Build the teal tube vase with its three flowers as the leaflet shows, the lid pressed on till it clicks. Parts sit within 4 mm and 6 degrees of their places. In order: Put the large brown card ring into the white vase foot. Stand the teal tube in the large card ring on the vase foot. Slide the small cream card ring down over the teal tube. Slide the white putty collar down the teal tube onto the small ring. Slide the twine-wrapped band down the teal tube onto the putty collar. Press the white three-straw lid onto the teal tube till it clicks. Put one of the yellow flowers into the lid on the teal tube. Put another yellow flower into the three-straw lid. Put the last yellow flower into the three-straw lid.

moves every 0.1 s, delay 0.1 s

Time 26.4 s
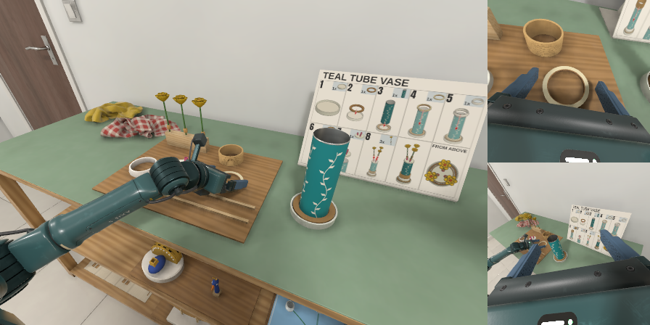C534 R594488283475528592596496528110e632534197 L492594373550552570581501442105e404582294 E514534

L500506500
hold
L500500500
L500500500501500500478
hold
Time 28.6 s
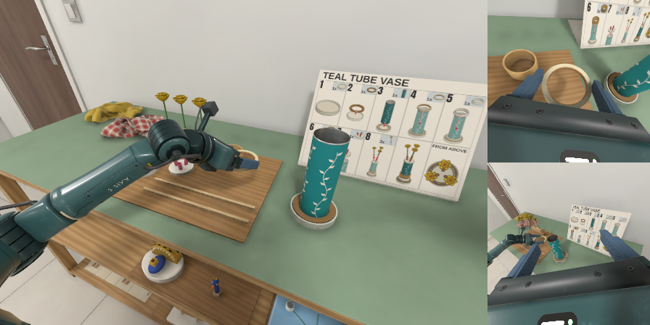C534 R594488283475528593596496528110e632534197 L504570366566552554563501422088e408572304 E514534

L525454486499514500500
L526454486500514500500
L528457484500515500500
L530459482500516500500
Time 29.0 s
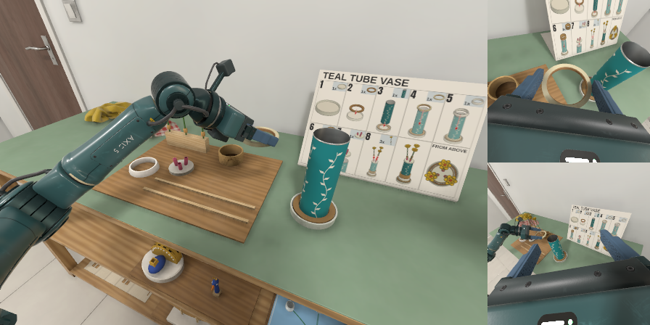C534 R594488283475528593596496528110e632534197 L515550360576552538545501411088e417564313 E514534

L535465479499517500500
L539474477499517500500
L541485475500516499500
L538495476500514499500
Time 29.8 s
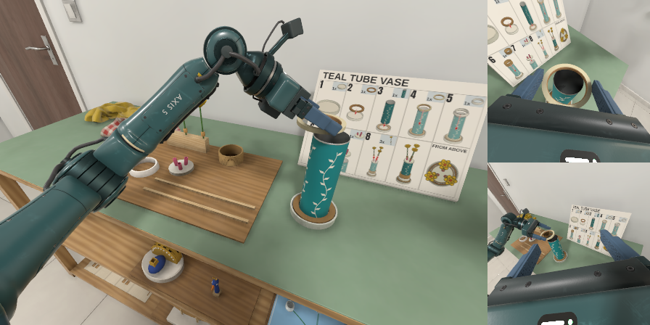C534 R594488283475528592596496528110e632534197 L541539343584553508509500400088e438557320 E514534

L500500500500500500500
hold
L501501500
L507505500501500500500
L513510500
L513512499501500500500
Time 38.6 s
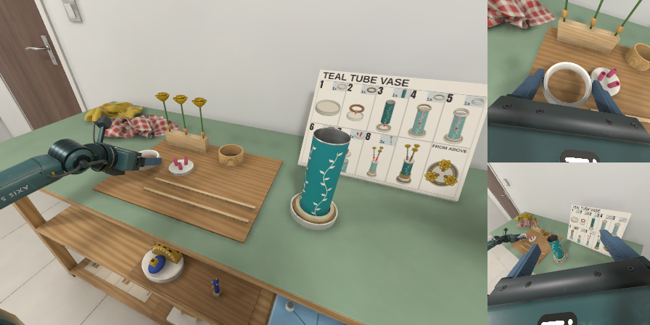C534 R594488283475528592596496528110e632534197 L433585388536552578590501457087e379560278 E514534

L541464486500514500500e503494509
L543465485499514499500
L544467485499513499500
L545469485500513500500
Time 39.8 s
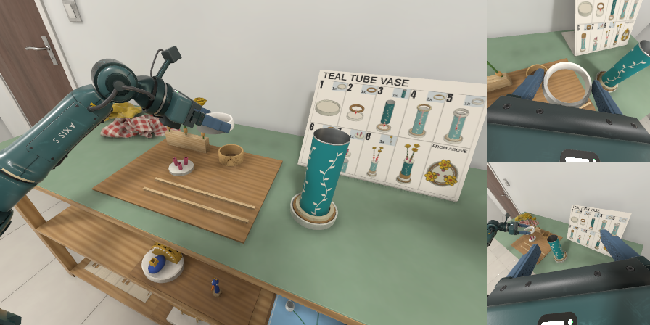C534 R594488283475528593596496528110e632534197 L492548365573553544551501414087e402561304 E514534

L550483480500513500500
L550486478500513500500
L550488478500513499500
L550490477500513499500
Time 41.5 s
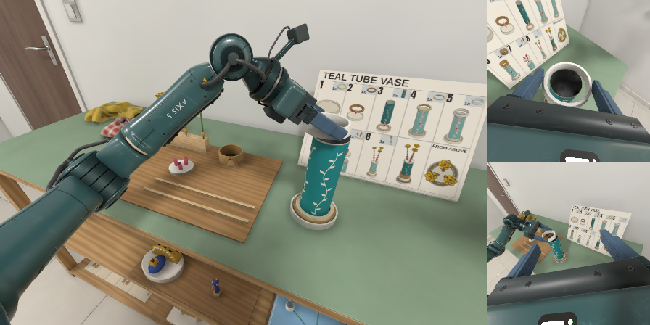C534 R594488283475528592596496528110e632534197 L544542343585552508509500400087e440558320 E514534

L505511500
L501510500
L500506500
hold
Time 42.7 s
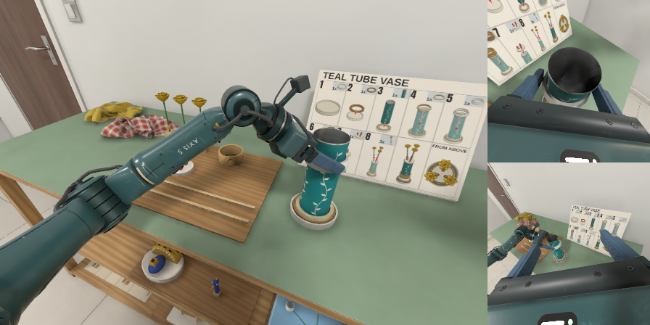C534 R594488283475528592596496528110e632534197 L546565344585552508509501400087e436570315 E514534

L501551500
L501548501
L500539501
L500529501
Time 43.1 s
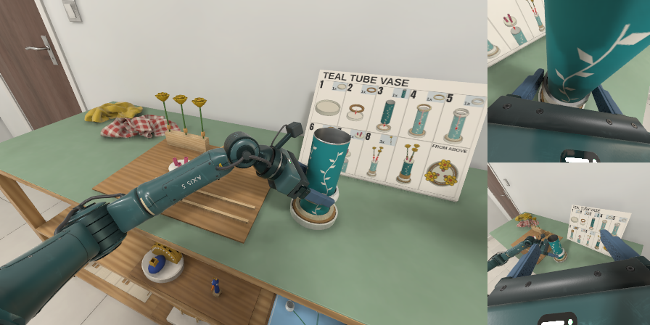C534 R594488283475528592596496528110e632534197 L547585344585551508509501400087e434580310 E514534

L500519500
L500513499
L500507500
hold
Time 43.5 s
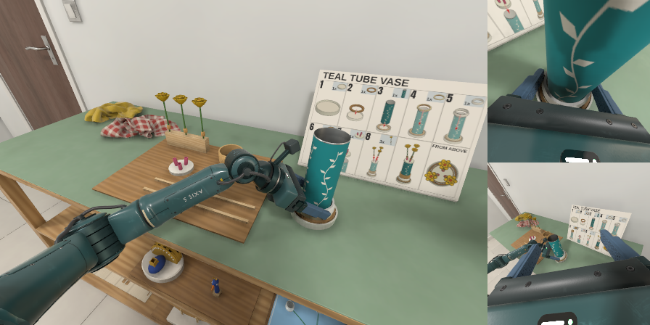C534 R594488283475528593596496528110e632534197 L547591344585551509509501400087e434582309 E514534

L500502500500500501500
hold
hold
L499502500500500500515
hold
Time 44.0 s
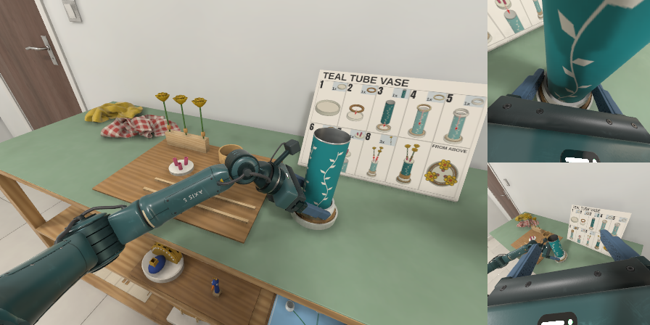C534 R594488283475528593596496528110e632534197 L547591344585551509509502400087e434582309 E514534

hold
hold
L499498500
L493495499
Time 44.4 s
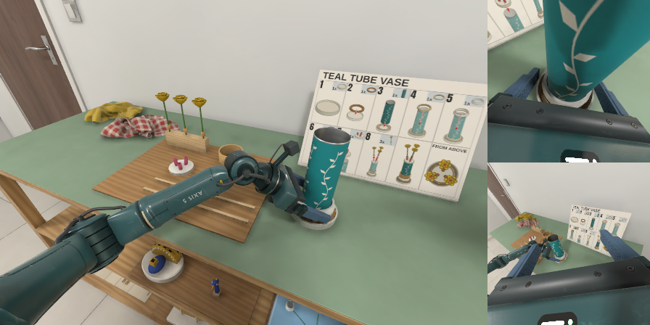C534 R594488283475528592596496528110e632534197 L547591344585551509509502400102e434582308 E514534

L484491499500500500496
L471486498500499500500
L460483498500497500500
L452487501500493500500
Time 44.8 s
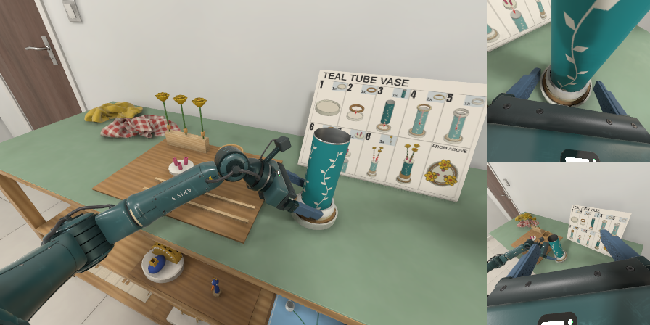C534 R594488283475528592596496528110e632534197 L537586343585551510511502401098e423580307 E514534

L449493507499490499500
L452495520499487499500
L458496533500485499500
L467496543501485499500
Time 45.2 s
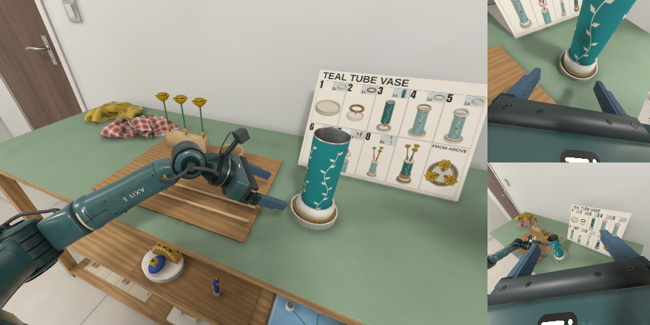C534 R594488283474528592596496528110e632534197 L516583349583551524527501404098e407577300 E514534

L474497550500485499500
L480497553500486499500
L483497553500486500500
L483497553500486500500
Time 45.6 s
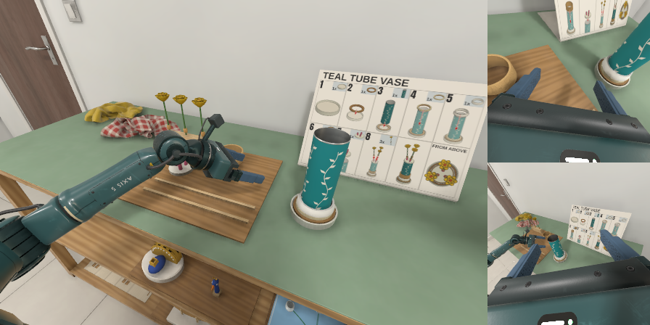C534 R594488283475528592596496528110e632534197 L506582371576549542547501412098e409575303 E514534

L482498552501486499500
L478498549501486499500
L476498541500487500500
L478499529500489500500
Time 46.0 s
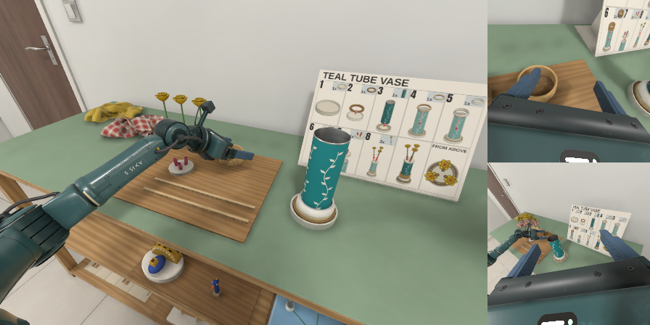C534 R594488283475528592596496528110e632534197 L497580393567548556564500423098e414573307 E514534

L483499518501492500500
L491499508
L497499503
hold
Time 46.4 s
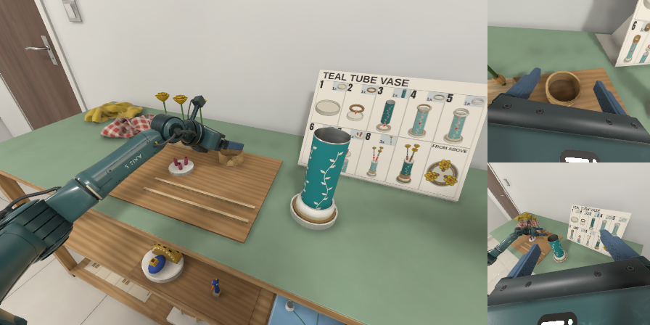C534 R594488283475528592596496528110e632534197 L491580400562548562571500430098e414573307 E514534

hold
L501506500500499499500
L502513501501499499500
L503520503
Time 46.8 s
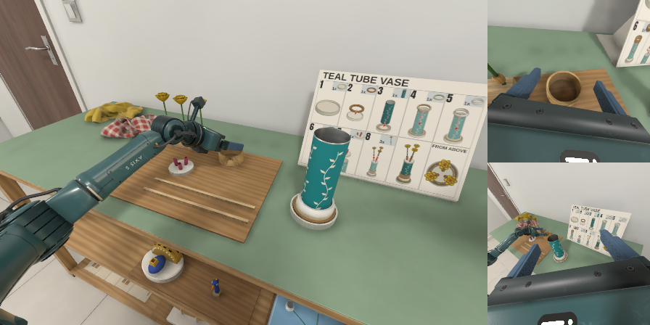C534 R594488283475528592596496528110e632534197 L491582400561547563572500430098e414574307 E514534

L503523504502500500500
L503522504
L503518503
L504513503500499499500
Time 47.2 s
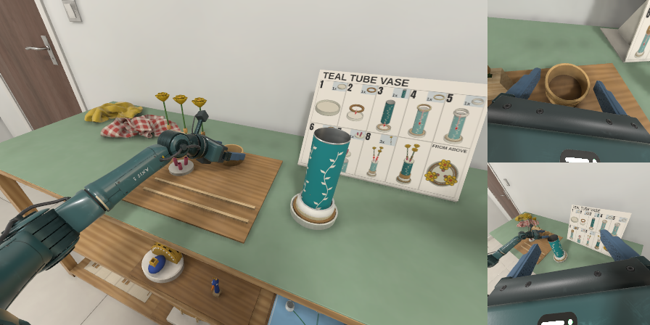C534 R594488283475528592596496528110e632534197 L493591402562546564572501430098e416578306 E514534

L503511503
L501507502500500500500
hold
hold
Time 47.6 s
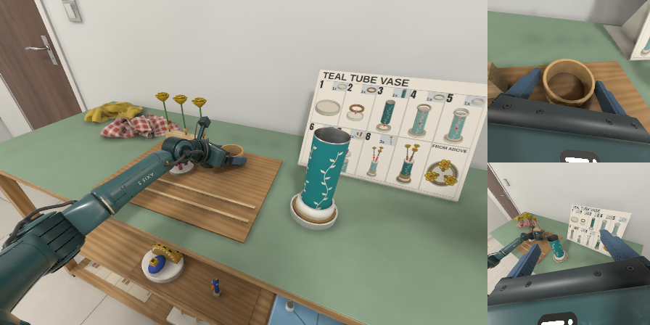C534 R594488283475528592596496528110e632534197 L494594403562546564572501431098e418579306 E514534

L500500500500500500476
hold
hold
hold
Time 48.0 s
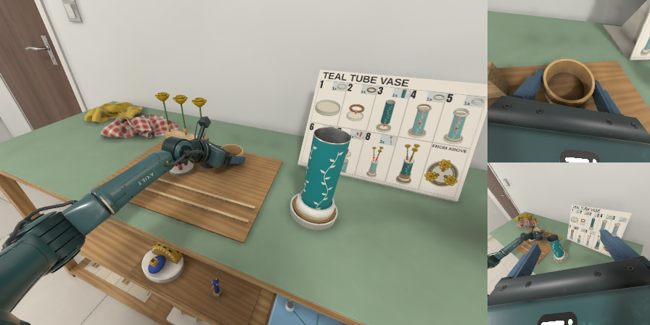C534 R594488283475528592596496528110e632534197 L494594403562546564572501431080e418579306 E514534

hold
hold
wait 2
L501491499
L504482497500501500500
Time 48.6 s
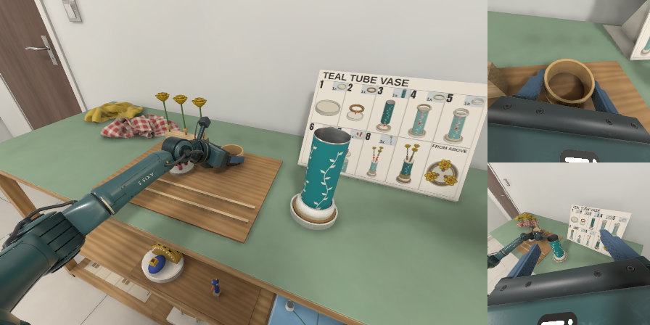C534 R594488283475528592596496528110e632534197 L494593403562545564572501431079e418578306 E514534

L511473489500504500500
L519468480500508500500
L524463474500510500500
L525462472499510500500
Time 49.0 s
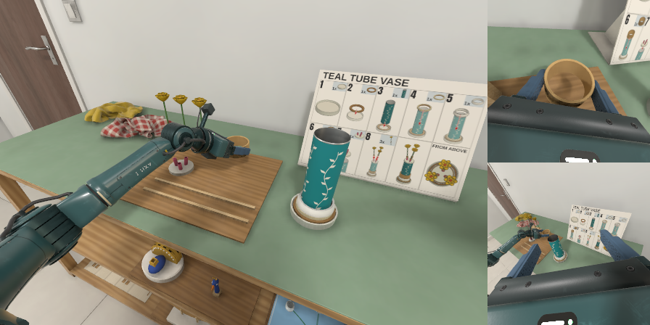C534 R594488283475528592596496528110e632534197 L501580395567546558565501424079e417574308 E514534

L525461471499511500500
L524461471499511500500
L523459471500511500500
L522459470500511500500
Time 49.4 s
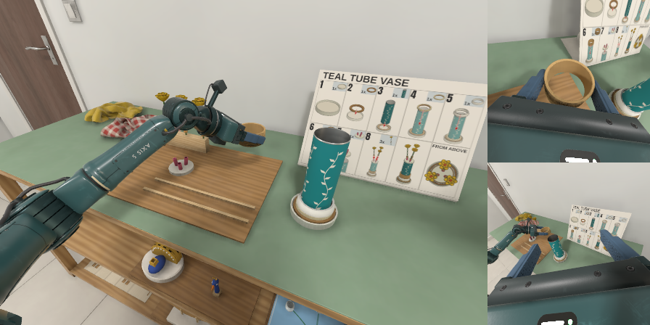C534 R594488283475528592596496528110e632534197 L511563382576546546552501415079e418568311 E514534

L522461470500511500500
L523462469499511500500
L525463467499512500500
L526466464500513500500
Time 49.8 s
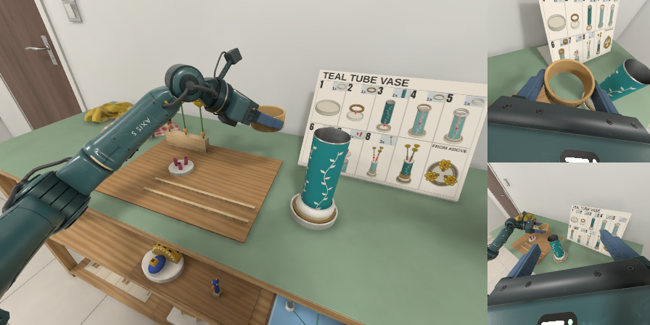C534 R594488283475528592596496528110e632534197 L521546368582547533537500407079e423562315 E514534

L528472462500513500500
L530478460499513500500
L530488461499512501500
L529496464500512501500
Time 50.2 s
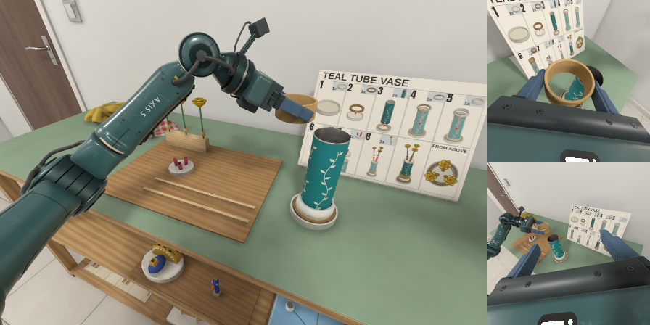C534 R594488283475528592596496528110e632534197 L533537351586548517519500402079e431557319 E514534

L523501473500509500500
L515502482500506499500
L507502491
hold
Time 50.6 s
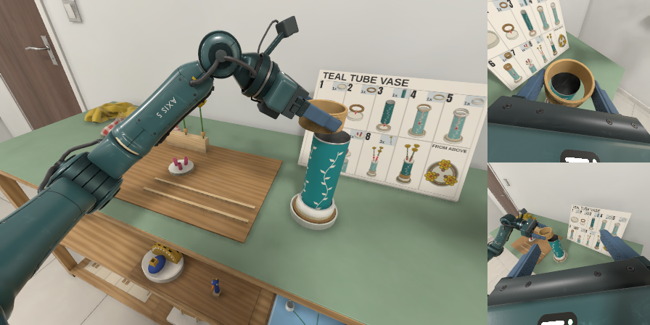C534 R594488283475528592596496528110e632534197 L540537342588548508509500400079e436558319 E514534

hold
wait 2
L505503502
L510506503
L514508503501500500500
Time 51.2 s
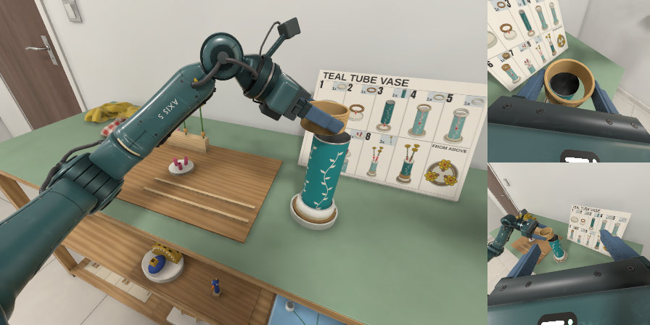C534 R594488283475528592596496528110e632534197 L542538343588548508509500400079e437558320 E514534

L514508503
L509508502
L504509501
L501508500
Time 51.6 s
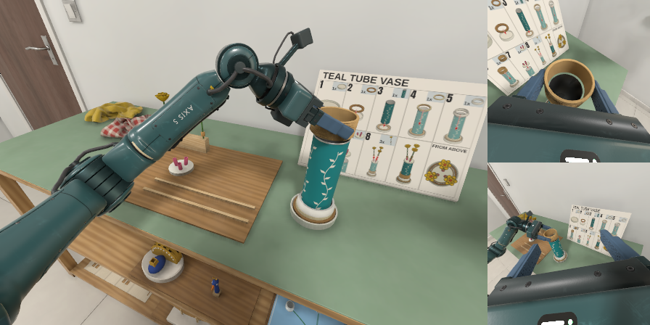C534 R594488283475528592596496528110e632534197 L546542344588547509509501400079e440559319 E514534

L500507500
L500504500
L500502500
hold
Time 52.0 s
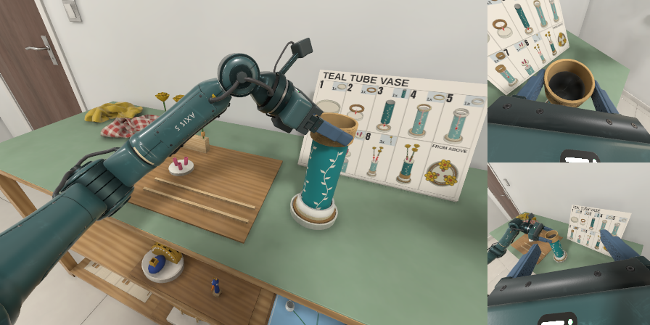C534 R594488283475528592596496528110e632534197 L547544344588547509509501400079e439561319 E514534

hold
L500507500
L500517500
L500529500
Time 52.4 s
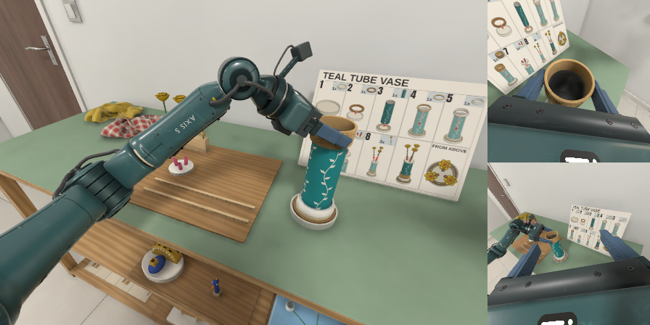C534 R594488283475528592596496528110e632534197 L547548344588547508509501400079e439563318 E514534

L499538500
L499545500
L500547499
L500547499
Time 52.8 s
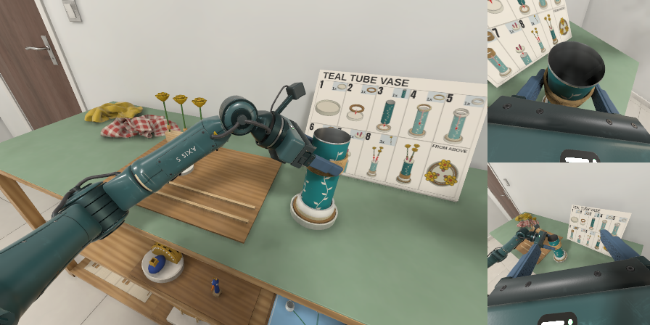C534 R594488283475528592596496528110e632534197 L547566344588547509509501400079e435573314 E514534

L500544500
L499534500
L500525500
L500517500
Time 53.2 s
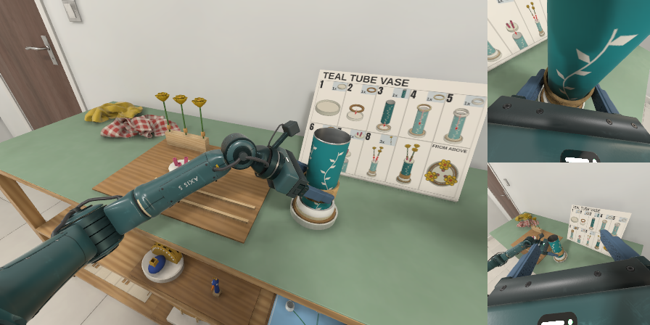C534 R594488283475528592596496528110e632534197 L547581344588547509509501400079e433580310 E514534

L500512499
L500506500
L500502500
L500500500
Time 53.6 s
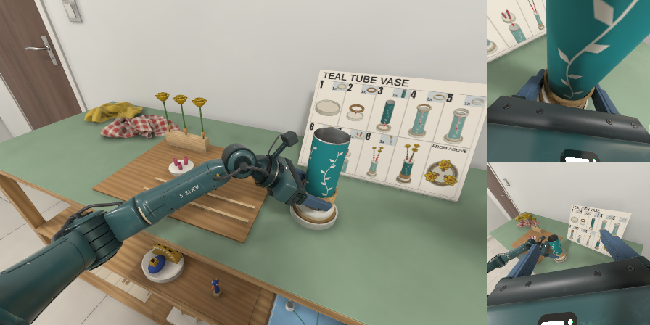C534 R594488283475528592596496528110e632534197 L547585344588547509509501400079e433581309 E514534

hold
L500500500500500500515
hold
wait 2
L499499500
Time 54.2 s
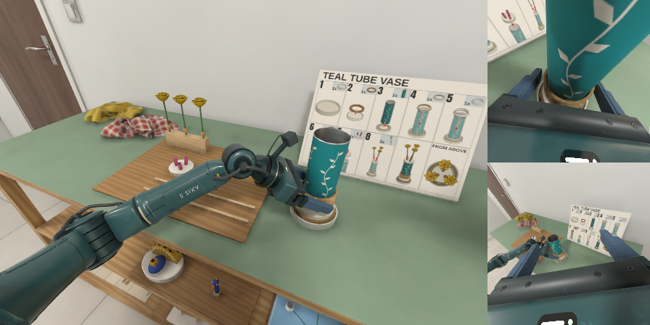C534 R594488283475528592596496528110e632534197 L547585344588547509509501400094e433581309 E514534

L492496499
L484491499
L473486499500500501500
L463484500500501502500
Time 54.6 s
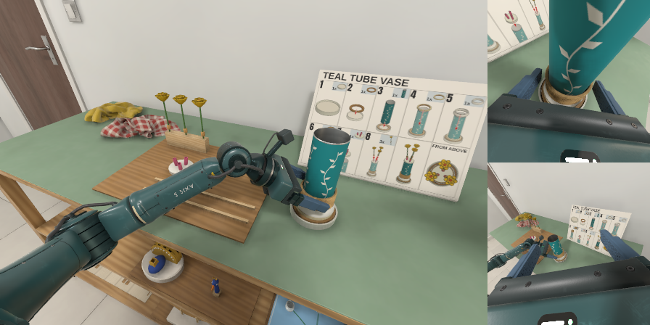C534 R594488283475528592596496528110e632534197 L542582343588547509509501400094e427580309 E514534

L455487506500501505500
L451494513499501508500
L450497519499502510500
L451499522499502510500
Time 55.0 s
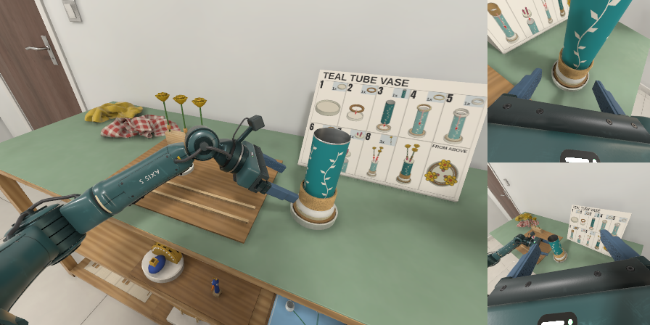C534 R594488283474528592596496528110e632534197 L522578347583555508508501400094e414573307 E514534

L454500525499502510500
L455501527499502510500
L455502530499501511500
L456504530499501511500
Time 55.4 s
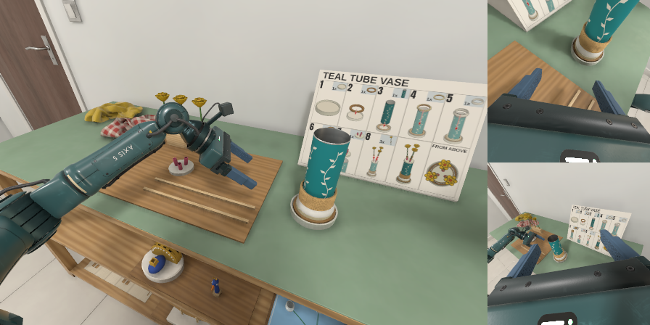C534 R594488283475528592596496528110e632534197 L502578359574567505505501400094e409566308 E514534

L456505530499502510500
L456505531500502510500
L457506530500501511500
L455507528499501511500
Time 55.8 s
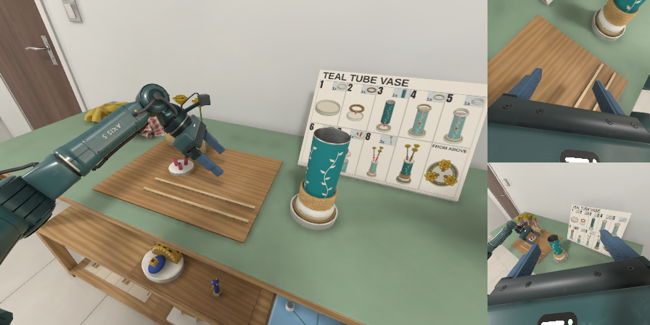C534 R594488283475528593596496528110e632534197 L483580372563578503503501400094e411560311 E514534

L454507526499501510500
L454507524500501510500
L455507520500501509500
L457508516500501508500
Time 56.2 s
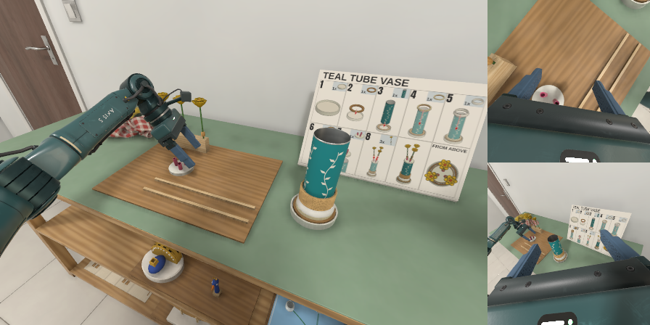C534 R594488283475528593596496528110e632534197 L463583384550586501501500400094e414553314 E514534

L467506511500501507500
L479504507500500505500
L490502504
hold
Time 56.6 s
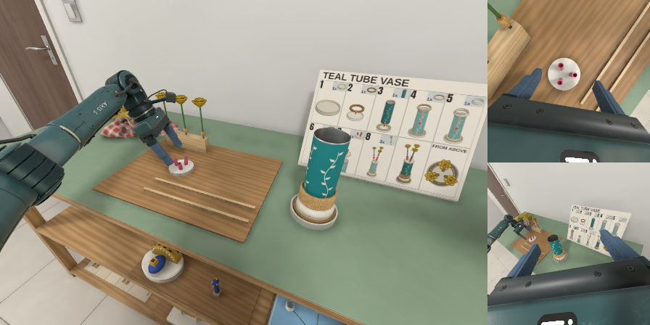C534 R594488283475528593596496528110e632534197 L450585388543590500500500400094e415550315 E514534

L500500500
hold
L501501500
L504508501501500500500
L507517502
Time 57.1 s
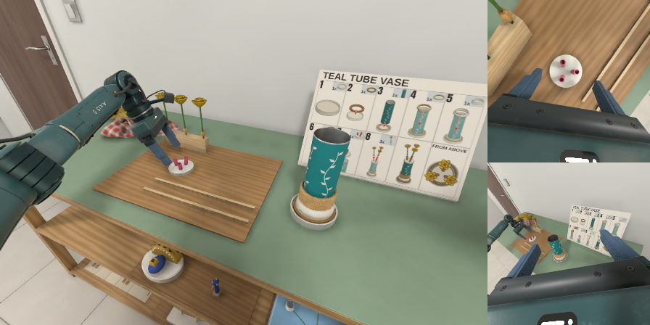C534 R594488283475528592596496528110e632534197 L450586388543590500500500400094e415551315 E514534

L508522502501500500500
L509522502
L508519501501500500500
L506515501
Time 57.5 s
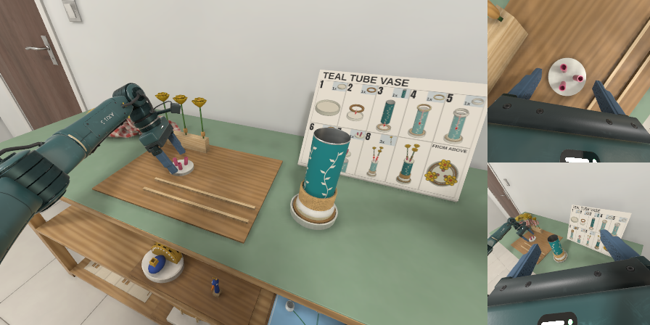C534 R594488283475528592596496528110e632534197 L454595389543590501500502400094e416555315 E514534

L503509500
hold
hold
L500500500500500500473
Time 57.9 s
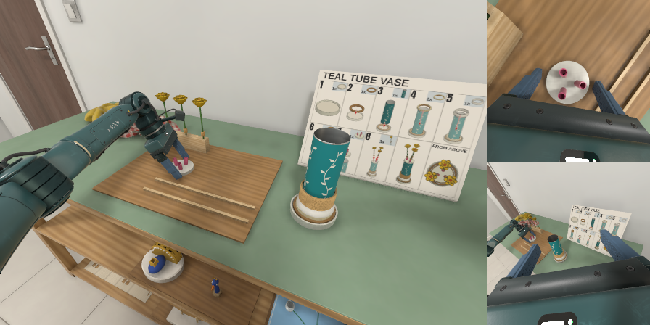C534 R594488283475528592596496528110e632534197 L455598389543590502500502400094e417556315 E514534

hold
hold
hold
hold
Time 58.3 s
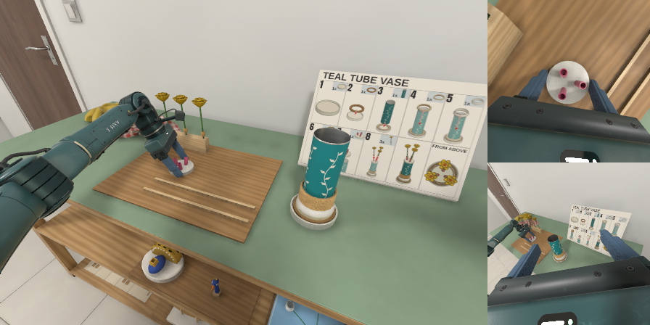C534 R594488283475528592596496528110e632534197 L455598389543590502500502400073e417556315 E514534

hold
hold
hold
L501492500
L505483499
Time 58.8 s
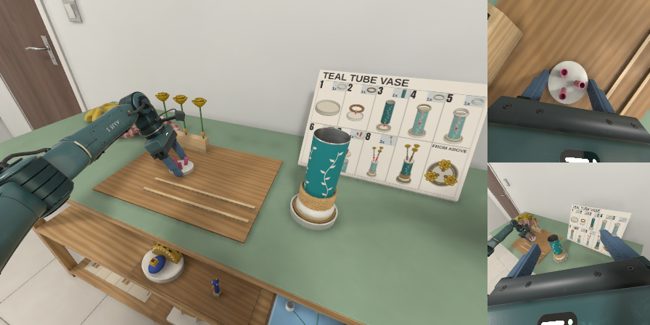C534 R594488283475528592596496528110e632534197 L455598389543590502500502400070e417556315 E514534

L515477495500498500500
L526476492500496500500
L534474489499495500500
L538472487499495500500
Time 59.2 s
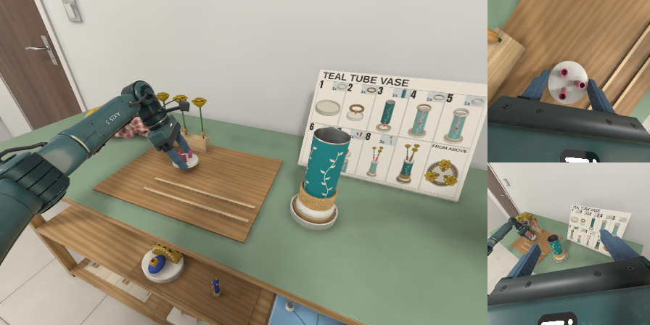C534 R594488283475528592596496528110e632534197 L463588386543590504504502400070e416553315 E514534

L539470485500495500500
L539469483500495500500
L537469482499495500500e511495505
L535469481499494500500
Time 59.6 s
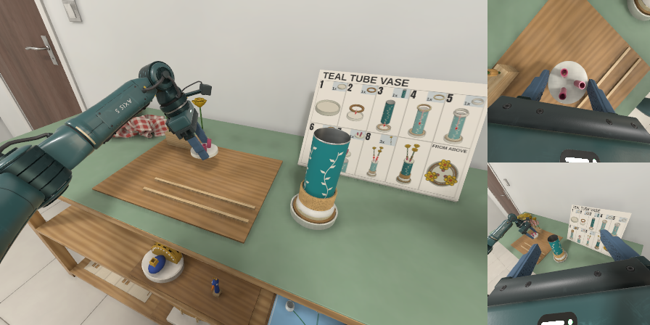C534 R594488283475528592596496528110e632534197 L480575379542590507512502401070e419551316 E514534

L535469479500494500500
L534468479500494500500
L533469478499494500500
L533469476499494500500
